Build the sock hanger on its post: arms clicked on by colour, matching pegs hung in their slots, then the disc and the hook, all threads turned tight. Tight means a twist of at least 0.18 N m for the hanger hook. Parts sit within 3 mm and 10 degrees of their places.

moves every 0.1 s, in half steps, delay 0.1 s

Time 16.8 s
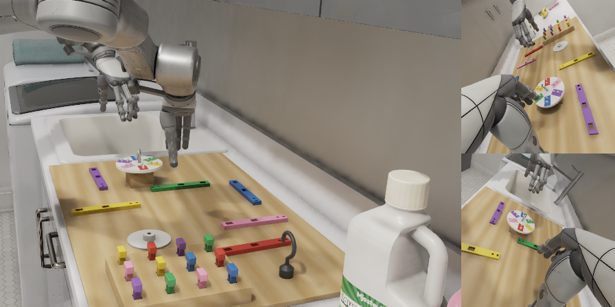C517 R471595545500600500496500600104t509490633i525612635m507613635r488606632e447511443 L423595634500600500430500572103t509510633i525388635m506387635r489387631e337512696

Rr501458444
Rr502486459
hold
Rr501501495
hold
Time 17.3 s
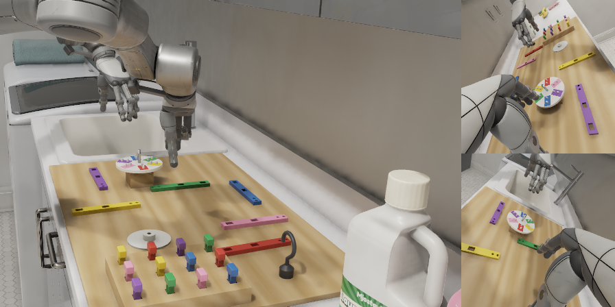C517 R471595545500600500496500600104t509490633i526612635m507613635r489543573e447511443 L423595634500600500430500572103t509510633i525388635m506387635r489387631e337512696

Lr500502500
Lr499521500
Li501500500r499555485
Lr500562458
Lr501542445
Lr502514459
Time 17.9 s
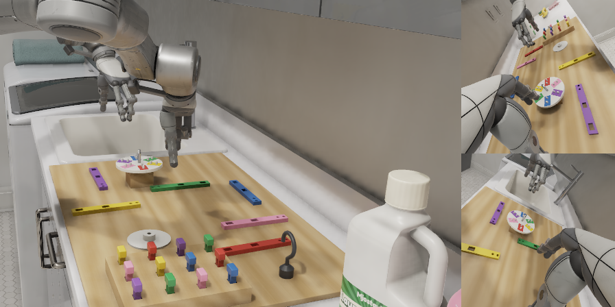C517 R471595545500600500496500600104t509490633i526612635m507613635r490544572e447511443 L423595634500600500430500572103t509510633i526388635m506387635r488443613e337512696

hold
Lr501500494
R500500498t501504501i500498501m500498500
R521514497500494500500t501507501i500494501m500495500
R545530496500488500500t501509500i500491500m500492500
